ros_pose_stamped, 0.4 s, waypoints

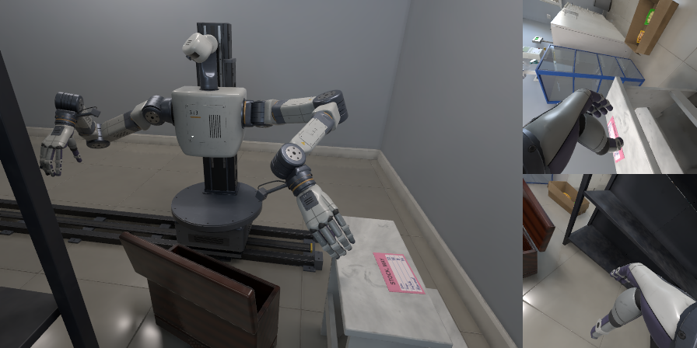R 375 -433 584, 0 0 -100, 100 0 0, 96, tips 15 -12 123, 21 106 124, 4 106 125, -13 107 122, -28 104 102. L 696 429 563, 2 62 -78, -100 -4 -5, 56, tips 15 -11 125, 21 -82 125, 4 -82 125, -12 -83 122, -28 -85 109. Base. Camera 1242 286 983, -91 -5 -42, -6 100 2
right_pose: {position: {x: 0.3745, y: -0.4332, z: 0.5840}, orientation: {x: 0.707, y: 0.707, z: -0.001, w: 0.000}}
right_gripper: {position: 0.0960}
right_thumb: {thumb_x: 0.0149, thumb_y: -0.0120, thumb_z: 0.1231}
right_index: {index_x: 0.0211, index_y: 0.1056, index_z: 0.1242}
right_middle: {middle_x: 0.0039, middle_y: 0.1063, middle_z: 0.1253}
right_ring: {ring_x: -0.0125, ring_y: 0.1067, ring_z: 0.1216}
right_little: {little_x: -0.0282, little_y: 0.1044, little_z: 0.1022}
left_pose: {position: {x: 0.6964, y: 0.4290, z: 0.5631}, orientation: {x: -0.686, y: 0.648, z: 0.221, w: 0.246}}
left_gripper: {position: 0.0559}
left_thumb: {thumb_x: 0.0148, thumb_y: -0.0114, thumb_z: 0.1246}
left_index: {index_x: 0.0210, index_y: -0.0821, index_z: 0.1255}
left_middle: {middle_x: 0.0042, middle_y: -0.0823, middle_z: 0.1254}
left_ring: {ring_x: -0.0123, ring_y: -0.0827, ring_z: 0.1216}
left_little: {little_x: -0.0276, little_y: -0.0850, little_z: 0.1091}
base: {forward: 0.0000, left: 0.0000, turn_left: 0.000}

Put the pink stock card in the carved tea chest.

right_pose: {position: {x: 0.3745, y: -0.4335, z: 0.5841}, orientation: {x: 0.707, y: 0.707, z: 0.000, w: 0.000}}
left_pose: {position: {x: 0.7087, y: 0.5270, z: 0.5628}, orientation: {x: -0.704, y: 0.584, z: 0.291, w: 0.280}}
left_gripper: {position: 0.0619}
left_thumb: {thumb_x: 0.0147, thumb_y: -0.0086, thumb_z: 0.1246}
left_index: {index_x: 0.0210, index_y: -0.0850, index_z: 0.1255}
left_middle: {middle_x: 0.0042, middle_y: -0.0851, middle_z: 0.1254}
left_ring: {ring_x: -0.0124, ring_y: -0.0855, ring_z: 0.1216}
left_little: {little_x: -0.0276, little_y: -0.0872, little_z: 0.1091}
